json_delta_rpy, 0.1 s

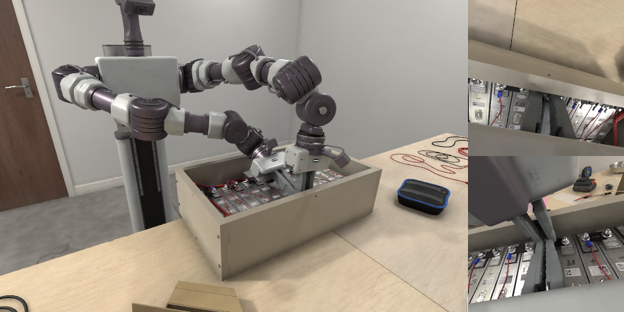R 675 235 109, 92 5 -39, 6 -100 0, 4. L 688 234 102, 7 -12 -99, 3 -99 12, 13. Camera 1075 -174 443, -81 46 -38, 49 87 -1

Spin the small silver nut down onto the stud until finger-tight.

{"right": {"position": {"x": -0.4, "y": -0.2, "z": 0.3}, "grip": 0.00}, "left": {"position": {"x": 1.1, "y": 4.4, "z": 1.5}}}
